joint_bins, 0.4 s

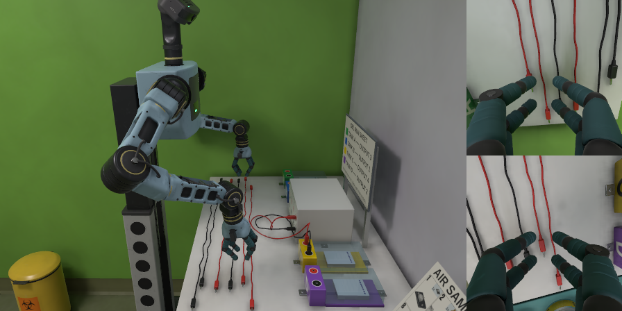R joints -36 64 -10 123 44 -54 44, 283 -298 94, 16 15 -97, 98 -15 14, 20, tips 19 -18 131, 19 18 131, -19 18 131, -19 -18 131. L joints -35 38 7 120 35 -81 5, 271 351 92, 3 -2 -100, -99 13 -3, 20, tips 19 18 131, 19 -18 131, -19 -18 131, -19 18 131. Torso joints 856. Base. Camera 323 -1250 763, -6 94 -34, 100 5 -2

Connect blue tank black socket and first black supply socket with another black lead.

147 121 102 115 115 105 113 45 128 128 128 128 128 128 128 128 128 128 128 128 121 127 143 103 137 143 119 47 128 128 128 128 128 128 128 128 128 128 128 128 128 128 128 128
